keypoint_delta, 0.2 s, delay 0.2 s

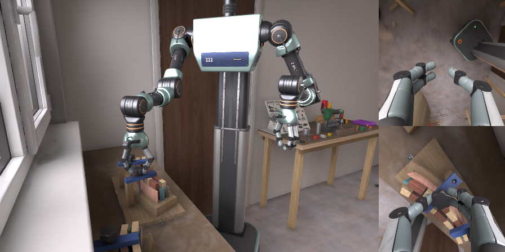R -190 365 794, 0 100 0, -99 0 17, 26, tips 0 -25 145, 12 17 146, -12 20 146. L 373 303 884, 0 100 1, -33 -1 94, 23, tips 0 21 145, 12 -19 146, -12 -19 146. Base. Camera 1320, 0 25 97, 100 1 0

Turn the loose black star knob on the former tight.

R501499500484500507516500496t500524490i500485494m500478491 L500500501499499504502499496t500501500i500500500m500500500 B500500500
